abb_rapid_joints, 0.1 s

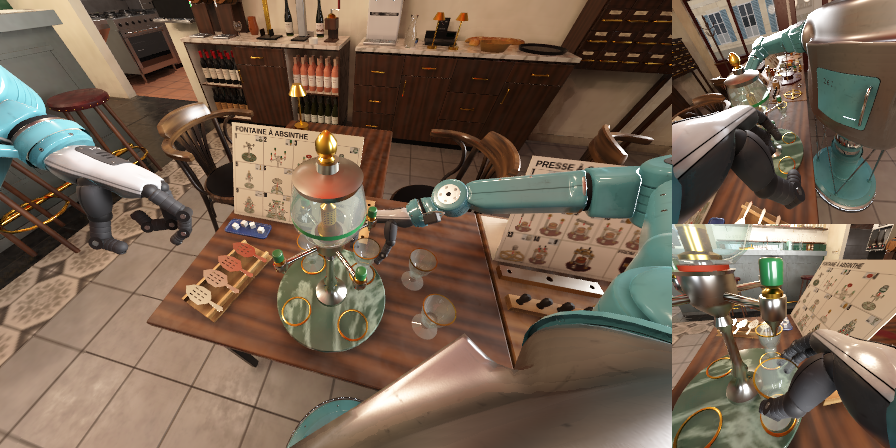R joints 80 82 -101 114 127 -24 -11, 405 -246 121, -22 60 -76, 94 34 -1, 53, tips 16 8 124, 24 77 125, 6 75 126. L joints 81 20 -44 78 113 -115 -25, 420 105 327, -46 13 -88, 26 97 1, 34, tips 15 -13 111, 16 -81 111, 6 -43 74. Torso joints 280. Base. Camera 149 -36 573, 60 -30 -74, -45 -89 0
T_ROB_R: MoveAbsJ [79.9,81.8,-101.5,114.4,127.0,-23.6,-11.0], vmax, fine, tool0;
T_ROB_R: g_MoveTo 53.2;
T_ROB_R: Set_thumb [16.0,7.7,124.1];
T_ROB_R: Set_index [24.2,76.7,125.2];
T_ROB_R: Set_middle [6.1,75.0,125.7];
T_ROB_L: MoveAbsJ [81.4,20.1,-44.5,78.4,113.5,-115.1,-25.4], vmax, fine, tool0;
T_ROB_L: g_MoveTo 34.1;
T_ROB_L: Set_thumb [15.3,-13.1,110.7];
T_ROB_L: Set_index [15.7,-80.9,111.5];
T_ROB_L: Set_middle [6.2,-43.4,74.2];
Set_torso [279.7];
Set_base [0.0,0.0,0.0];

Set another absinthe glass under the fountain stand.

T_ROB_R: MoveAbsJ [80.1,81.9,-101.8,114.8,125.5,-23.0,-10.1], vmax, fine, tool0;
T_ROB_R: g_MoveTo 38.3;
T_ROB_R: Set_thumb [17.0,19.4,123.5];
T_ROB_R: Set_index [23.1,71.8,125.0];
T_ROB_R: Set_middle [6.0,68.9,124.2];
T_ROB_L: Set_thumb [15.2,-13.1,110.7];
T_ROB_L: Set_index [15.6,-80.9,111.5];
T_ROB_L: Set_middle [6.2,-43.4,74.3];
Set_base [0.0,0.2,0.0];
